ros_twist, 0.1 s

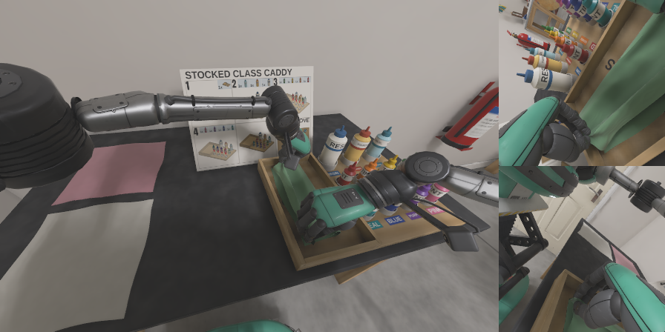R 315 -181 46, 0 22 -98, -2 98 22, 0, tips 15 41 123, 21 55 125, 5 54 125, -13 51 122, -28 52 109. L 538 -185 66, 39 17 -91, -7 99 16, 0, tips 15 -40 123, 21 -53 126, 4 -52 125, -13 -47 122, -27 -49 109. Base. Head -9 31. Camera 183 -14 400, 71 -13 -69, -15 -99 3

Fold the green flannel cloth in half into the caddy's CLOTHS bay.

right_twist: {linear: {x: 0.000, y: 0.000, z: 0.000}, angular: {x: 0.00, y: 0.00, z: 0.00}}
right_gripper: {position: 0.000}
right_thumb: {thumb_x: 0.000, thumb_y: 0.000, thumb_z: 0.000}
right_index: {index_x: 0.000, index_y: 0.000, index_z: 0.000}
right_middle: {middle_x: 0.000, middle_y: 0.000, middle_z: 0.000}
right_ring: {ring_x: 0.000, ring_y: 0.000, ring_z: 0.000}
right_little: {little_x: 0.000, little_y: 0.000, little_z: 0.000}
left_twist: {linear: {x: 0.000, y: 0.000, z: 0.000}, angular: {x: 0.00, y: 0.00, z: 0.00}}
left_gripper: {position: 0.000}
left_thumb: {thumb_x: 0.000, thumb_y: 0.000, thumb_z: 0.000}
left_index: {index_x: 0.000, index_y: 0.000, index_z: 0.000}
left_middle: {middle_x: 0.000, middle_y: 0.000, middle_z: 0.000}
left_ring: {ring_x: 0.000, ring_y: 0.000, ring_z: 0.000}
left_little: {little_x: 0.000, little_y: 0.000, little_z: 0.000}
cmd_vel: {linear: {x: 0.000, y: 0.000}, angular: {z: 0.00}}
head: {pan: 0.00, tilt: 0.00}
